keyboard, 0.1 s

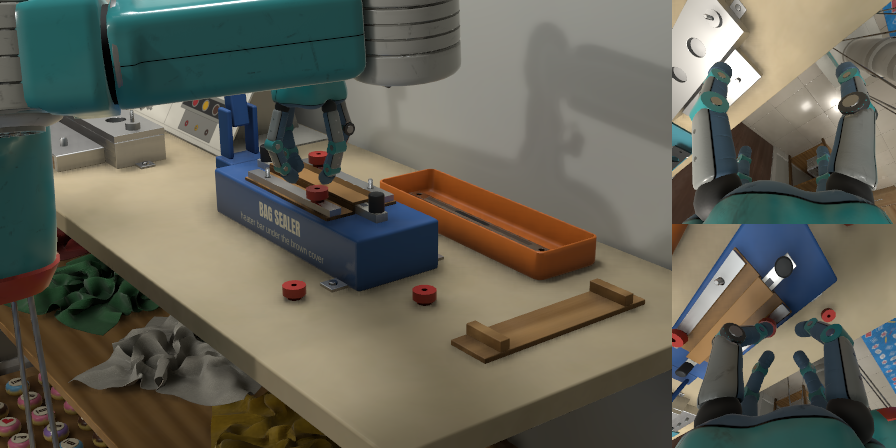R -36 375 1172, 0 100 1, -79 0 -61, 37, tips 0 -25 123, 25 0 123, 0 25 123, -25 0 123. L -423 305 1494, 0 100 0, 63 0 -78, 126, tips 0 73 123, 73 0 123, 0 -73 123, -73 0 123. Camera 495, -1 35 94, 100 2 0

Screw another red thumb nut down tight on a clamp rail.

R> a2 s13 q12 x1
